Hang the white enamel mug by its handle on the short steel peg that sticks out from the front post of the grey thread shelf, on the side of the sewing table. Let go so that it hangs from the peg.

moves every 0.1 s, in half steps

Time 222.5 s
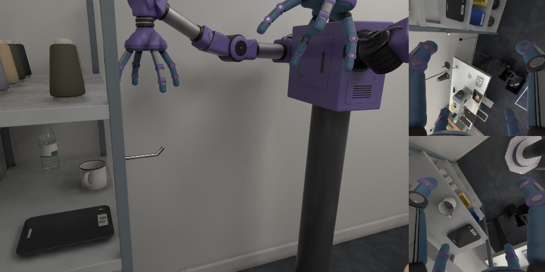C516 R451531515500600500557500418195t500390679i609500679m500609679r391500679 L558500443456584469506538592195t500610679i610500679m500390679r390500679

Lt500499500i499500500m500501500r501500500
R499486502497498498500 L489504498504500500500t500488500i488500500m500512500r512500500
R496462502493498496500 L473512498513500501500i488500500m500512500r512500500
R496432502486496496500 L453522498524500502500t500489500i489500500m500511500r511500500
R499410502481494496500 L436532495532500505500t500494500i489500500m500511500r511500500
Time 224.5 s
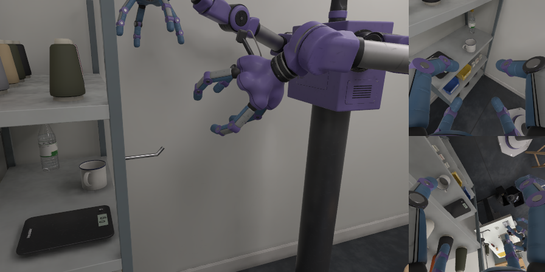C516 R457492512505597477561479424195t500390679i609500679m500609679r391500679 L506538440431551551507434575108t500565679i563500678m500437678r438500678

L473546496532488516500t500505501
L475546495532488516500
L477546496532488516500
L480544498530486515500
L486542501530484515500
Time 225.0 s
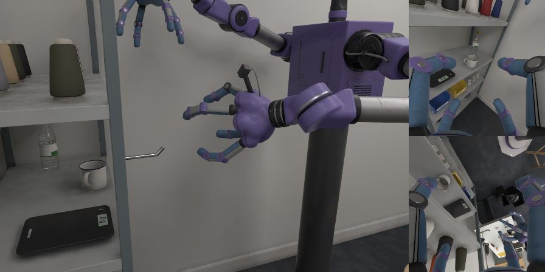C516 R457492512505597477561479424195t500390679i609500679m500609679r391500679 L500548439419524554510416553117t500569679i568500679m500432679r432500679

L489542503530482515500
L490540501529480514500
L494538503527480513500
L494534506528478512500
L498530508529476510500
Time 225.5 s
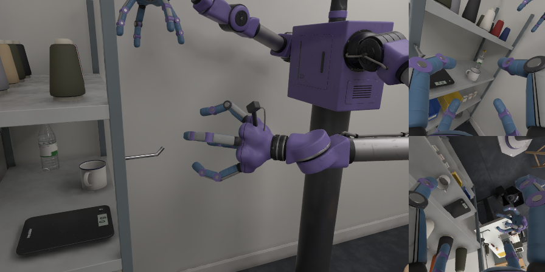C516 R457492512505597477561479424195t500390679i609500679m500609679r391500679 L497557440409500541514406531117t500569679i568500679m500432679r432500679

L499526509527474509500
L501524510525474505500
L500518512525472501500
L499514513524472498500
L498514515525472494500
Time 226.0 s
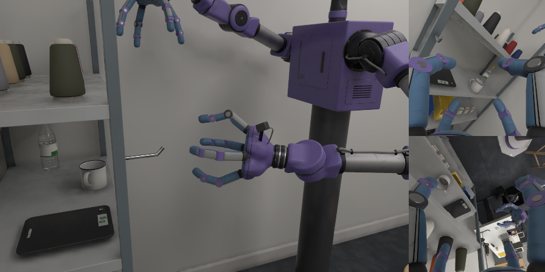C516 R457492512505597477561479424195t500390679i609500679m500609679r391500679 L497562442402492516510401511117t500569679i568500679m500432679r432500679

L495508513520476493500
L492504509516482493500
L492504509513488494500
L493506512511492493500
L488506512511490493500
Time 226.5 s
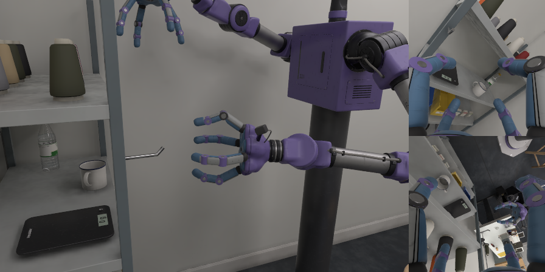C516 R457492512505597477561479424195t500390679i609500679m500609679r391500679 L495564444400497501503400498117t500569679i568500679m500432679r432500679

L477508516519486488500
L462512526523484484500
L449516535525488480500
L443518538525492480500
L434520542525494480500
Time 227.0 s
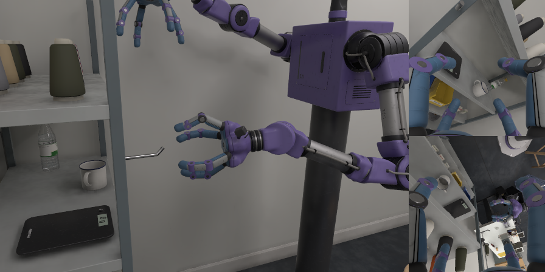C516 R457492512505597478561479424195t500390679i609500679m500609679r391500679 L483569452401513491489403477117t500569679i568500679m500432679r432500679

L423522548525498477500
L414522552525500477500
L411524552525502477500
L412524555523502476500
L413522558523502476500
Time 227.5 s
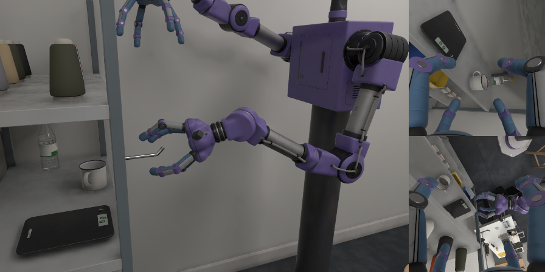C516 R457492512505597478561479424195t500390679i609500679m500609679r391500679 L462575465405532496472414458117t500569679i568500679m500432679r432500679

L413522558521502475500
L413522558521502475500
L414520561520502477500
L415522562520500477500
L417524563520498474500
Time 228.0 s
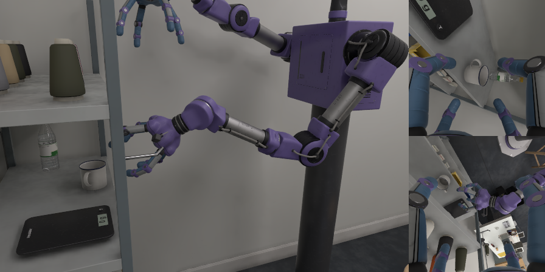C516 R457492512505597478561479424195t500390679i609500679m500609679r391500679 L439582481414551506455431443117t500569679i568500679m500432679r432500679

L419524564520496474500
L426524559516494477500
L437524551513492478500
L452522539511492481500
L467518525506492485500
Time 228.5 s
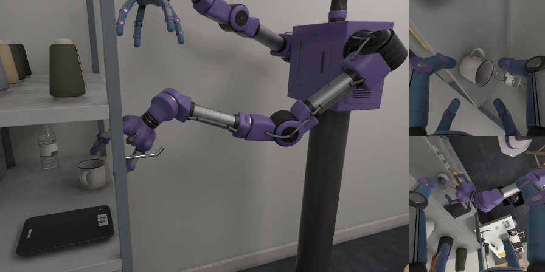C516 R457492512505597477561479424195t500390679i609500679m500609679r391500679 L421589497428568511445452432117t500569679i568500679m500432679r432500679

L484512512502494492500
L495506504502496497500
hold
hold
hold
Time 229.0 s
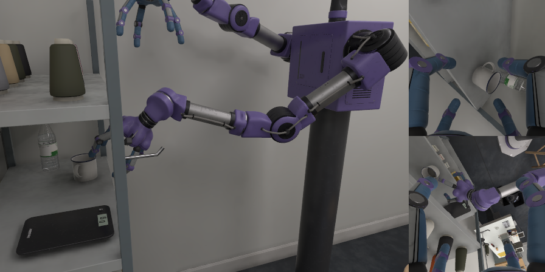C516 R457492512505597477561479424195t500390679i609500679m500609679r391500679 L419590498429570510445455430117t500569679i568500679m500432679r432500679

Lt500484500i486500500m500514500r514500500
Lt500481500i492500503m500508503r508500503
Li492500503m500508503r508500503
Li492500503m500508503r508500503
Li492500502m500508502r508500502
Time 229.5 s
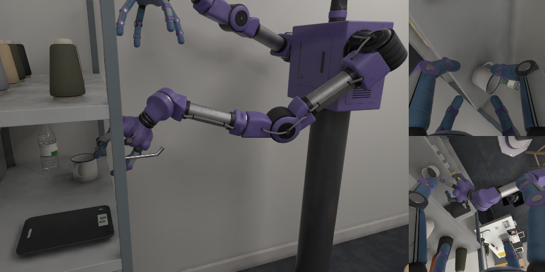C516 R457492512505597477561479424195t500390679i609500679m500609679r391500679 L419590498429570510445455430087t500550679i557500682m500443682r443500682

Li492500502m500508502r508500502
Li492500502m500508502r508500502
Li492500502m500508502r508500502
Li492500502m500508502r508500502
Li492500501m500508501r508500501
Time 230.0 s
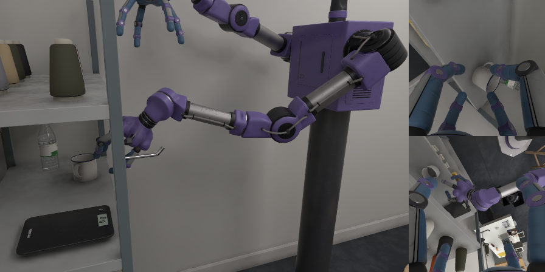C516 R457492512505597477561479424195t500390679i609500679m500609679r391500679 L419591498429570510445455430076t500550679i546500686m500454686r454500686

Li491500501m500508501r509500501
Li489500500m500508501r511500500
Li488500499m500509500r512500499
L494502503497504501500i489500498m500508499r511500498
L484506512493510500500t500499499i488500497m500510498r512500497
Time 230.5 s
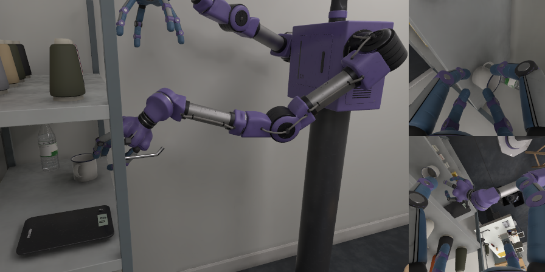C516 R457492512505597477561479424195t500390679i609500679m500609679r391500679 L419591498429570510445454431065t500550679i532500685m500465686r468500685

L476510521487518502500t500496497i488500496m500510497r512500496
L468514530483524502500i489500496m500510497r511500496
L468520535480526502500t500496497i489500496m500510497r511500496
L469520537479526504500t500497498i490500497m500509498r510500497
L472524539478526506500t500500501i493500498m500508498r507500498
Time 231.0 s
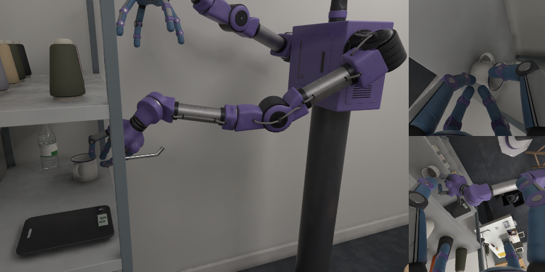C516 R457492512505597477561479424195t500390679i609500679m500609679r391500679 L411596507430571514432442454044t500544675i515500680m500480682r485500680

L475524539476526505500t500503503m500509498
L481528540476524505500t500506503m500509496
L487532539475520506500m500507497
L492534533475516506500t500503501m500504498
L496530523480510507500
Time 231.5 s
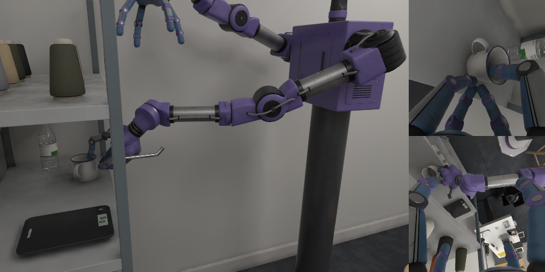C516 R457492512505597477561479424195t500390679i609500679m500609679r391500679 L407604517430570511429432482042t500550679i513500679m500488680r487500679

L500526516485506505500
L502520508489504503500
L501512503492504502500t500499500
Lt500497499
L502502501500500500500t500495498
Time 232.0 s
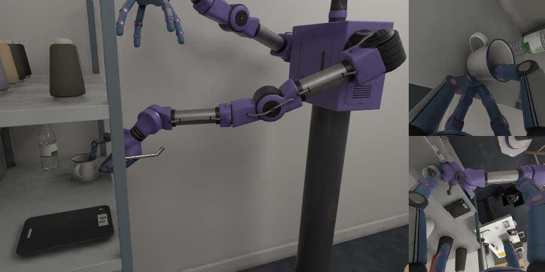C516 R457492512505597477561479424195t500390679i609500679m500609679r391500679 L407607518428569509430429489042t500550679i513500679m500488680r487501679

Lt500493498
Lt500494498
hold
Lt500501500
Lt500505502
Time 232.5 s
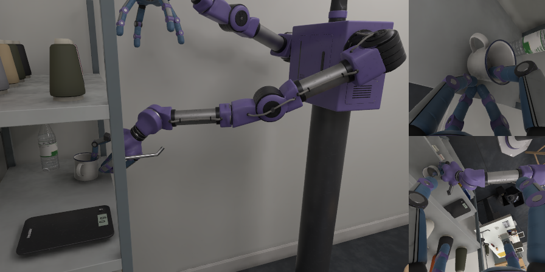C516 R457492512505597477561479424195t500390679i609500679m500609679r391500679 L407607518428569509430429489037t500545677i513500679m500488680r487501679

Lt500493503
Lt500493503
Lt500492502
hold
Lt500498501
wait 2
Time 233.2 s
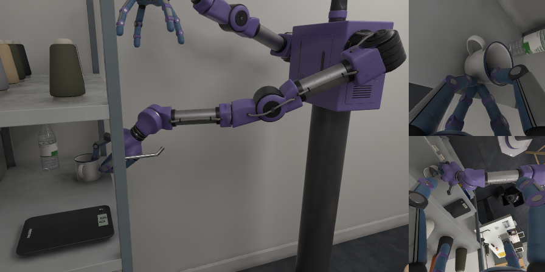C516 R457492512505597477561479424195t500390679i609500679m500609679r391500679 L407607518428569509430429489032t500539681i513500679m500488680r487501679

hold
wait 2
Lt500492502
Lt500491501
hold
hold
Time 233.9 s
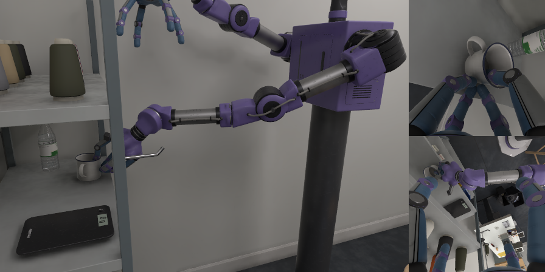C516 R457492512505597477561479424195t500390679i609500679m500609679r391500679 L407607518428569509430429489026t500533683i513499679m500488680r487501679

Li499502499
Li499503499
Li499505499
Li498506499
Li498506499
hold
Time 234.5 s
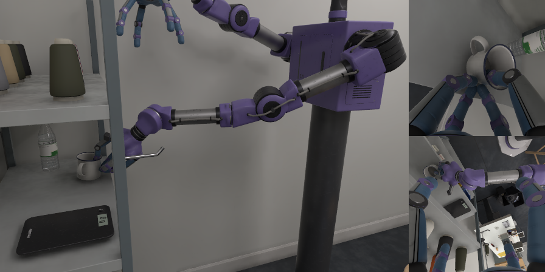C516 R457492512505597477561479424195t500390679i609500679m500609679r391500679 L407607518428569509430429489025t500532683i512501679m500488680r487501679

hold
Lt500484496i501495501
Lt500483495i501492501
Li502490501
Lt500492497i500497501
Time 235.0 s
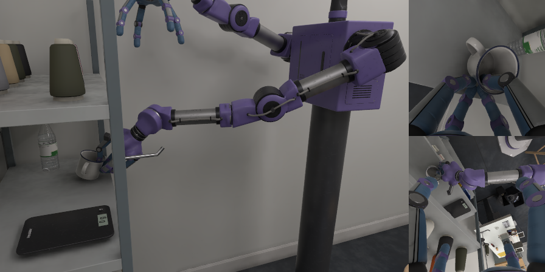C516 R457492512505597477561479424195t500390679i609500679m500609679r391500679 L407607518428569509430429489012t500519680i513498679m500488680r487500679

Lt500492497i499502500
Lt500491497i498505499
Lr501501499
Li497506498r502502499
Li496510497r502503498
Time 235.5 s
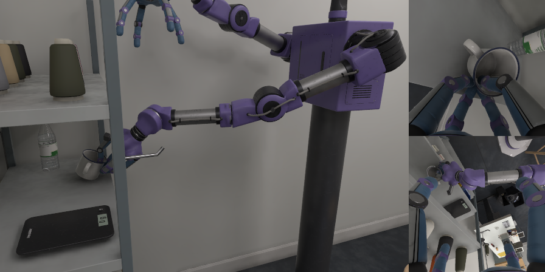C516 R457492512505597477561479424195t500390679i609500679m500609679r391500679 L407607518428569509430429489008t500515680i514496680m499487680r487499679

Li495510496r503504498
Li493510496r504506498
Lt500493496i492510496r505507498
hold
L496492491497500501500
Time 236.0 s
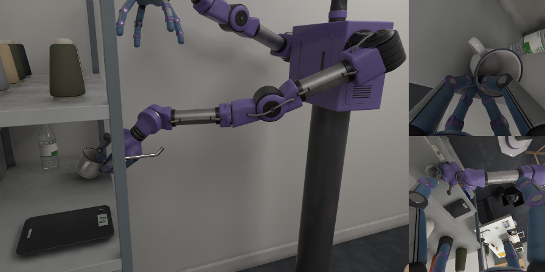C516 R457492512505597477561479424195t500390679i609500679m500609679r391500679 L407607518428569509430429489009t500517681i512500679m500488680r487501679

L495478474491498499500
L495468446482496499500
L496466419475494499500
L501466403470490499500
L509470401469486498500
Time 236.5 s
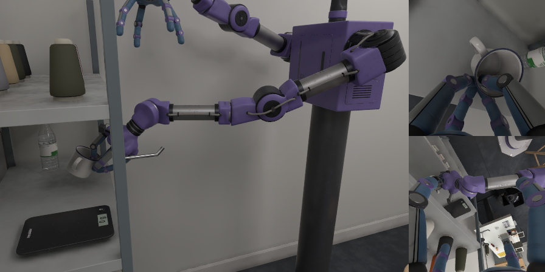C516 R457492512505597477561479424195t500390679i609500679m500609679r391500679 L406601504429570496430429497010t500518681i512501679m500488680r487501679

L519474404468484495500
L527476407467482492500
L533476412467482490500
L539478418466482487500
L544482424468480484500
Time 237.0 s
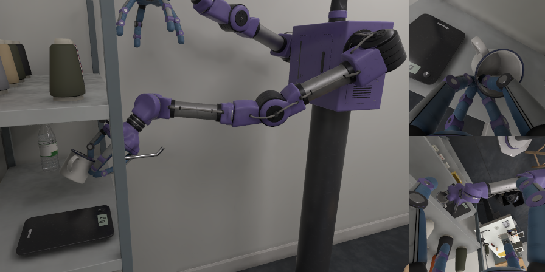C516 R457492512505597477561479424195t500390679i609500679m500609679r391500679 L413593477438569463424435507010t500518681i512502679m500488680r487501679

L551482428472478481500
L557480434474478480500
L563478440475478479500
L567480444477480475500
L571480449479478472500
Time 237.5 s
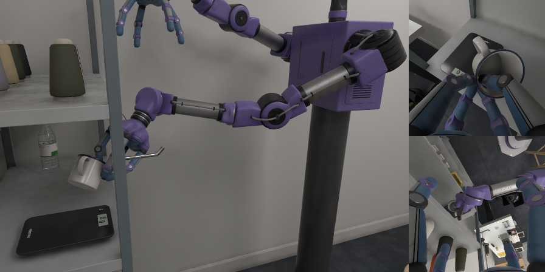C516 R457492512505597477561479424195t500390679i609500679m500609679r391500679 L429588458459567438413452505010t500518681i511502679m500488680r488501679

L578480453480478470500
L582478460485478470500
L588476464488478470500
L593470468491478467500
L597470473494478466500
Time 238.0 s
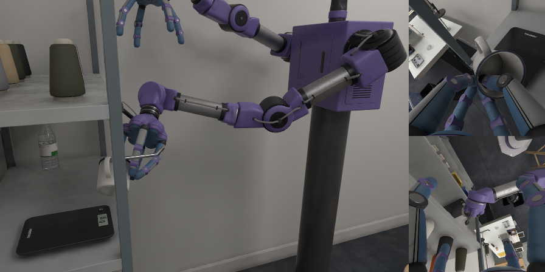C516 R457492512505597477561479424195t500390679i609500679m500609679r391500679 L450583447486566426404474495010t500518681i511503678m500488680r488500679

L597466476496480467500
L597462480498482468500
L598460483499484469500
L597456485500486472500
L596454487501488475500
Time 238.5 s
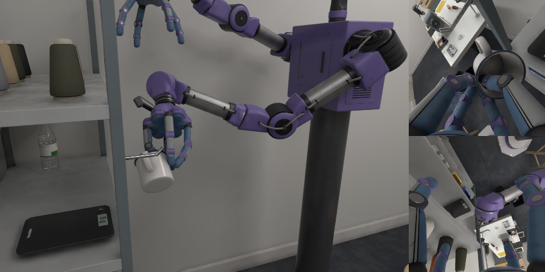C516 R457492512505597477561479424195t500390679i609500679m500609679r391500679 L479572441517563424402502480010t500518681i511503678m500488680r488500679

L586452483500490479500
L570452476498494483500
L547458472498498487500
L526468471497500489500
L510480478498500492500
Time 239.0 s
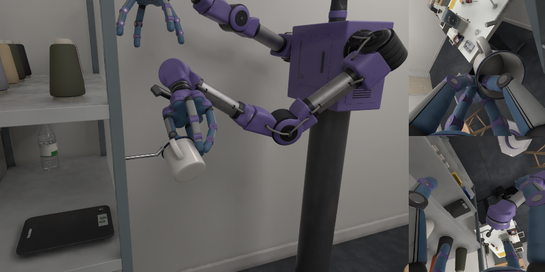C516 R457492512505597477561479424195t500390679i609500679m500609679r391500679 L496560435527560425404515477010t500518681i511503678m500488680r488500679

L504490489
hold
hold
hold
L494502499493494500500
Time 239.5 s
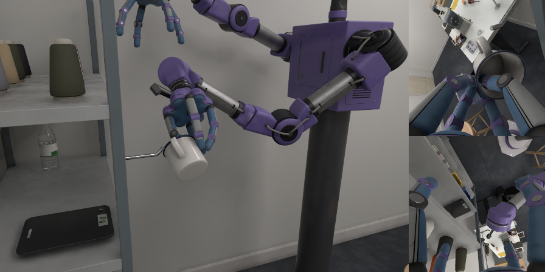C516 R457492512505597477561479424195t500390679i609500679m500609679r391500679 L496559433529559424404516477010t500518681i511503678m500488680r488500679

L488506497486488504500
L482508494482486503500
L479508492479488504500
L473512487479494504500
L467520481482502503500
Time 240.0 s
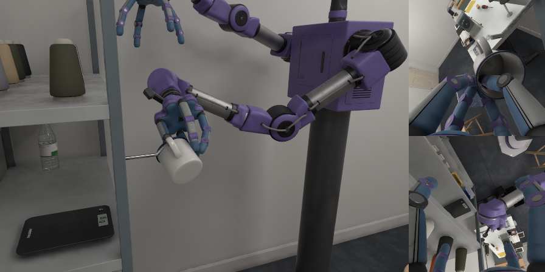C516 R457492512505597477561479424195t500390679i609500679m500609679r391500679 L492561431535547419407509465010t500518681i511503678m500488680r488500679

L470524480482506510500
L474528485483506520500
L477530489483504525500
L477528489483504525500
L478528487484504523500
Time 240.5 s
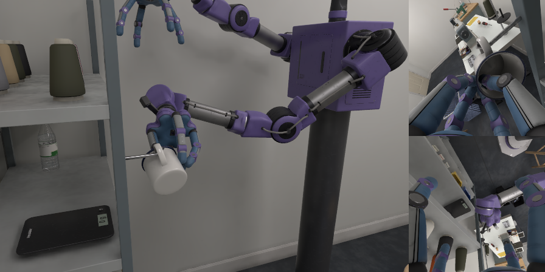C516 R457492512505597477561479424195t500390679i609500679m500609679r391500679 L485567427527540413406491467010t500518681i511503678m500488680r488500679

L479524488484502523500
L477520489485502521500
L478516490486502520500
L484516491490502513500
L492516493493502508500
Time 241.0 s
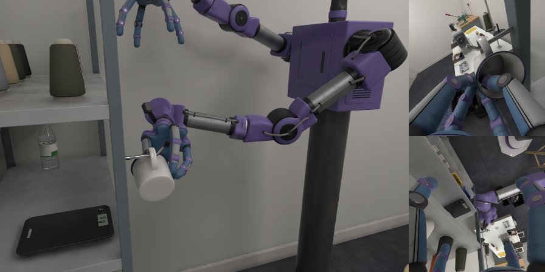C516 R457492512505597477561479424195t500390679i609500679m500609679r391500679 L479572423519533407409470470010t500518681i511503678m500488680r488500679

L496516495
L499512497
L501506498
hold
hold
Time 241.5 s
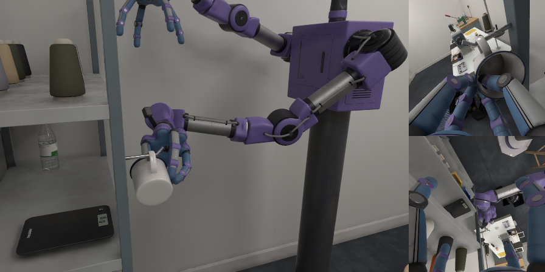C516 R457492512505597477561479424195t500390679i609500679m500609679r391500679 L478575422518531407410467472010t500518681i511503678m500488680r488501679

Lt500493496i501497500r500499500
Lt500497499i500499500m500501500r500499500
Lt500501500i501500500m500499500r499500500
Lt500504501i503502500m500497500r497501500
Lt500506500i505502500m500495500r495501500
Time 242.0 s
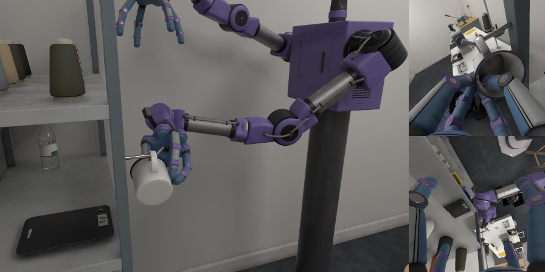C516 R457492512505597477561479424195t500390679i609500679m500609679r391500679 L478576423518531407410467472015t500521681i513502678m500486680r486500679

L499500502t500516499i519500500m500483499r481501499
L498498508500498500500t500523498i531499500m500473500r472500500
L495496516501496498500t500523497i534498500m500468499r468500500
L493492528501494498500t500517499i524498501
L489488542501492498500t500508499
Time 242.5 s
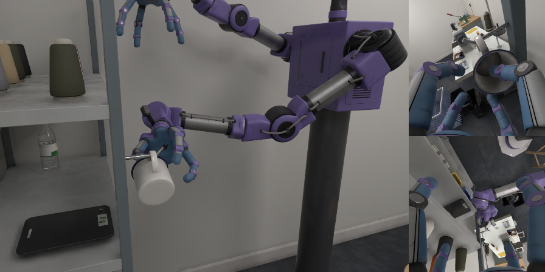C516 R457492512505597477561479424195t500390679i609500679m500609679r391500679 L477574427521531407410468469075t500548679i548501679m500454679r453500679

L489486558500488496500t500503500i504499500
L490480568500486496500
L495476569500482496500
L500476563500480496500
L504478556499484495500
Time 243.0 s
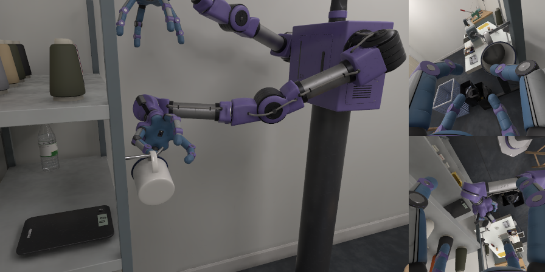C516 R457492512505597477561479424195t500390679i609500679m500609679r391500679 L476569444535529411414472457079t500550679i550500678m500451679r450500679

L507482551498488496500
L506486541499490497500
L505492531499494497500
L503496515
L501498505
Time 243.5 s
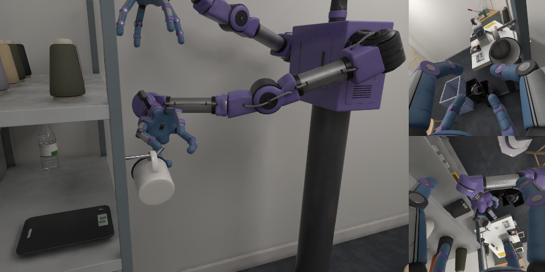C516 R457492512505597477561479424195t500390679i609500679m500609679r391500679 L477567453540527413416473453079t500550679i550500678m500451679r450500679

hold
hold
hold
hold
hold
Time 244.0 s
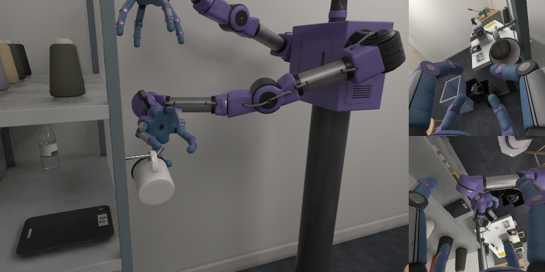C516 R457492512505597477561479424195t500390679i609500679m500609679r391500679 L477566453541527413416473453079t500550679i550500678m500451679r450500679

hold
hold
hold
hold
hold
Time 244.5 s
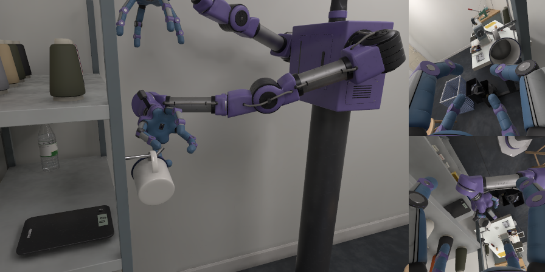C516 R457492512505597477561479424195t500390679i609500679m500609679r391500679 L477566453541527413416473453079t500550679i550500678m500451679r450500679

done
